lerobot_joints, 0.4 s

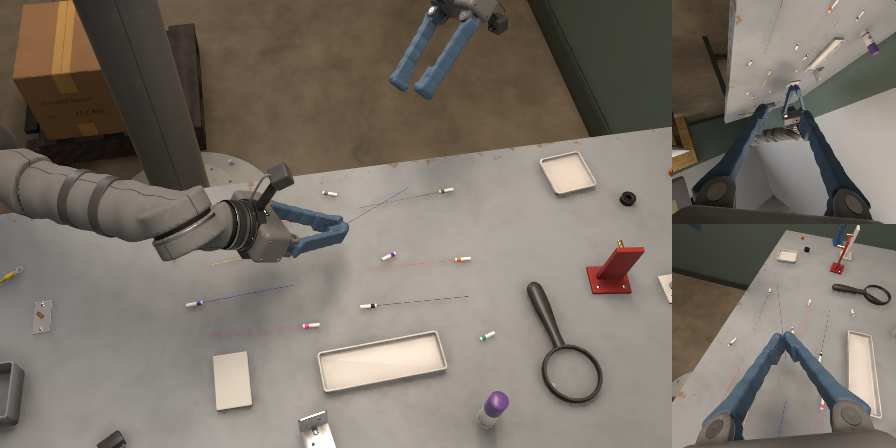R joints 51 20 -43 71 104 -75 -42, 674 -2 104, 21 78 -60, 98 -12 18, 0. L joints 52 57 -50 90 -80 71 -117, 593 210 200, 22 -84 -50, 86 -8 51, 50. Camera 1058 -309 926, -41 32 -85, 62 78 0
{"right_j1.pos": 50.6, "right_j2.pos": 19.6, "right_j3.pos": -43.3, "right_j4.pos": 70.6, "right_j5.pos": 104.2, "right_j6.pos": -75.0, "right_j7.pos": -42.0, "right_grip.pos": 0, "left_j1.pos": 52.1, "left_j2.pos": 56.8, "left_j3.pos": -50.0, "left_j4.pos": 90.4, "left_j5.pos": -79.6, "left_j6.pos": 71.1, "left_j7.pos": -117.1, "left_grip.pos": 40}

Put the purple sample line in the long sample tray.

{"right_j1.pos": 55.1, "right_j2.pos": 19.6, "right_j3.pos": -46.4, "right_j4.pos": 67.6, "right_j5.pos": 80.5, "right_j6.pos": -65.8, "right_j7.pos": -34.3, "right_grip.pos": 0, "left_j1.pos": 52.2, "left_j2.pos": 56.7, "left_j3.pos": -49.9, "left_j4.pos": 90.3, "left_j5.pos": -79.5, "left_j6.pos": 71.2, "left_j7.pos": -117.2, "left_grip.pos": 40}
